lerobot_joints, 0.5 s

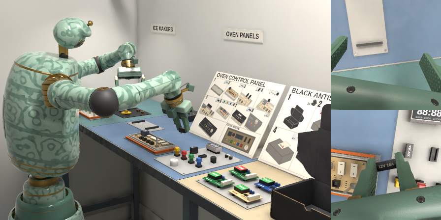R joints 108 64 -88 106 -109 83 -24, 560 -279 102, 31 29 -90, 67 -74 -1, 28. L joints 98 65 -64 128 -102 103 -52, 405 191 152, 3 -41 -91, -100 -7 0, 110. Torso joints 229. Base. Camera 228 -1875 556, 16 96 -23, 99 -16 0
{"right_j1.pos": 108.1, "right_j2.pos": 64.2, "right_j3.pos": -88.4, "right_j4.pos": 106.0, "right_j5.pos": -109.5, "right_j6.pos": 82.8, "right_j7.pos": -24.2, "right_grip.pos": 25, "left_j1.pos": 97.8, "left_j2.pos": 64.6, "left_j3.pos": -63.5, "left_j4.pos": 128.4, "left_j5.pos": -101.6, "left_j6.pos": 102.9, "left_j7.pos": -51.8, "left_grip.pos": 100, "t1.pos": 228.8, "forward.pos": 0.0, "left.pos": 0.0, "turn_left.pos": 0.0}

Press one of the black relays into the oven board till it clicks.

{"right_j1.pos": 110.3, "right_j2.pos": 61.3, "right_j3.pos": -91.6, "right_j4.pos": 101.7, "right_j5.pos": -94.9, "right_j6.pos": 88.5, "right_j7.pos": -67.7, "right_grip.pos": 17, "left_j1.pos": 98.0, "left_j2.pos": 64.6, "left_j3.pos": -63.4, "left_j4.pos": 128.5, "left_j5.pos": -101.5, "left_j6.pos": 103.0, "left_j7.pos": -51.7, "left_grip.pos": 100, "t1.pos": 227.6, "forward.pos": 0.0, "left.pos": -0.2, "turn_left.pos": 0.0}
